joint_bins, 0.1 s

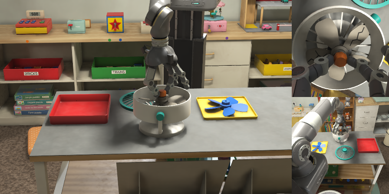R joints 0 75 15 44 -35 76 -154, 795 77 159, -4 3 -100, -79 60 5, 25, tips 0 -25 176, 30 94 176, 0 23 178, -30 99 175. Torso joints 908. Base. Camera 2265 425 747, -89 -25 -38, -27 96 -1

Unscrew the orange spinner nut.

128 128 128 128 128 128 128 18 128 122 130 128 128 128 128 136 131 128 128 128 128 128 128 128
